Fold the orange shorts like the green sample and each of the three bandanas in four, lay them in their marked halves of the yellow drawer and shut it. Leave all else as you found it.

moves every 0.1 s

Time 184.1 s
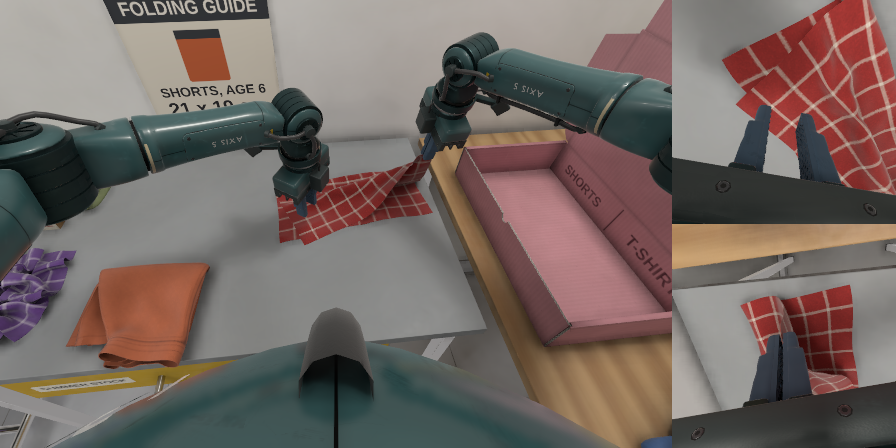C550 R548607385495597523519524405002e588545308 L488621360499600510546491589024e428554311 E500550

L501502489498485499500
L501501489498484499500
L501502489498484499500
L501502489498484499500
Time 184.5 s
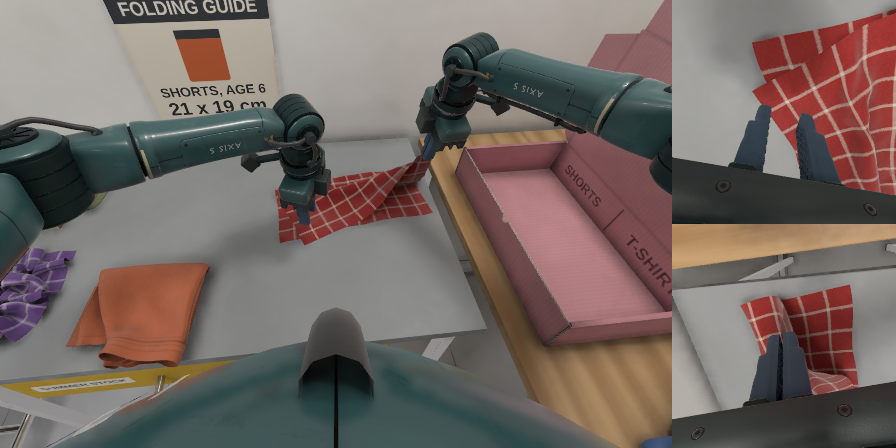C550 R548607385495597523519524405002e588545308 L488621355499600507523493597024e427555311 E500550

L501502490498484499500
L501503490498484499500
L501504490498484498500
L501504490498484498500
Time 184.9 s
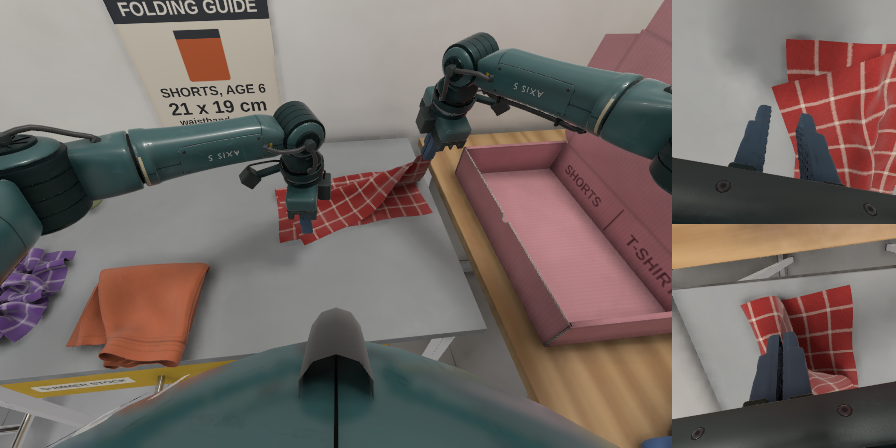C550 R548607385495597523519524405002e588545308 L489623351499600504499496600024e425557310 E500550

L501504491498484499500
L501505491498485499500
L501505492499485499500
L501505493499486499500
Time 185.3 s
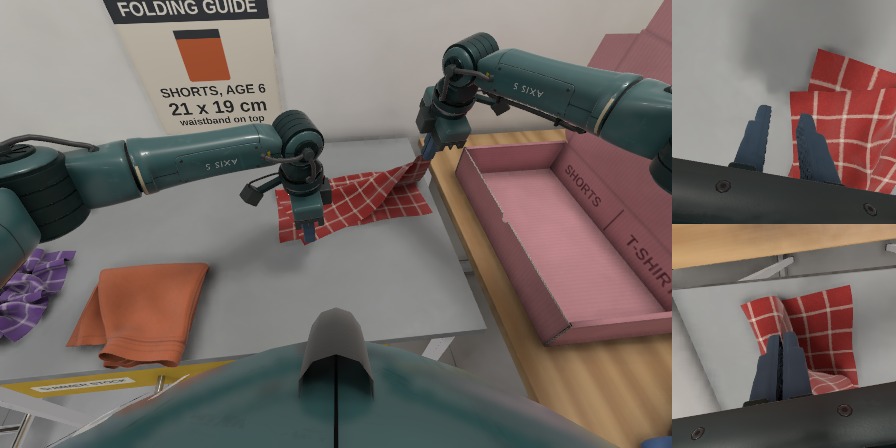C550 R548607385495597523519524405002e588545308 L489625347500600502476498597024e424559309 E500550

L501504495499490499500
L500503496499493500500
hold
hold
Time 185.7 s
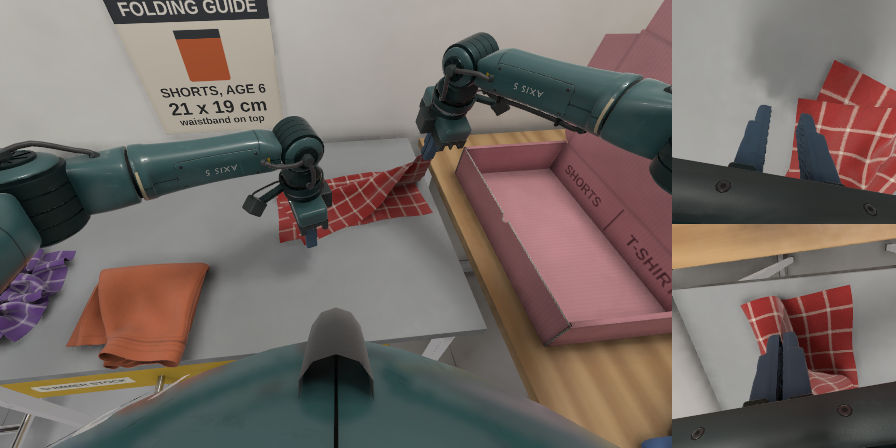C550 R548607385495597523519524405002e588545308 L489626346501600501465500594024e424560309 E500550

hold
L501503501
L501506501
L501509501499499500500
